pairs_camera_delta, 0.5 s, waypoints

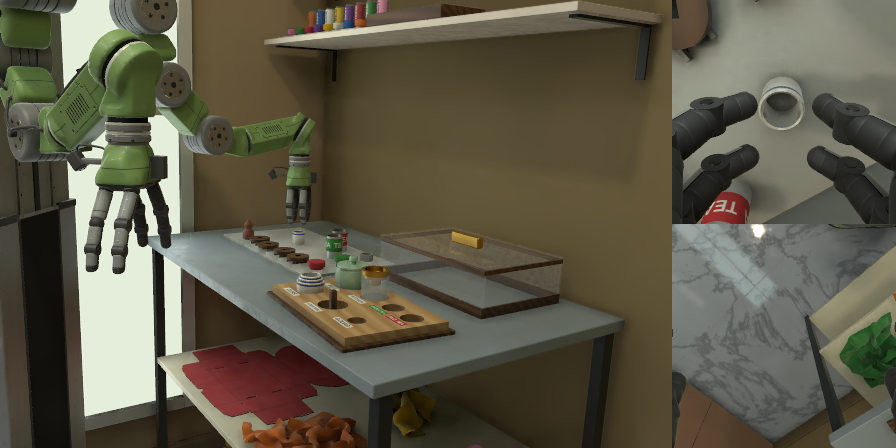R -287 37 905, -3 98 19, 16 -19 97, 126, tips 18 -74 147, 18 74 147, -18 74 147, -18 -74 147. L -107 -18 1852, -3 98 19, 13 -19 97, 32, tips 19 24 147, 18 -24 146, -18 -24 146, -18 23 146. Base. Camera 429, 3 -98 -19

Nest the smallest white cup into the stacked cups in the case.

R: position x=+0 y=+0 z=+0 rotation rx=+0.0 ry=+0.0 rz=-0.1 | L: position x=+0 y=+36 z=+6 rotation rx=-0.1 ry=+0.0 rz=+0.1 grip=+1 thumb thumb_x=+0 thumb_y=+0 thumb_z=+0 index index_x=+0 index_y=+0 index_z=+0 middle middle_x=+0 middle_y=+0 middle_z=+0 ring ring_x=+0 ring_y=+0 ring_z=+0 | base forward=+0 left=+0 turn_left=+0.0
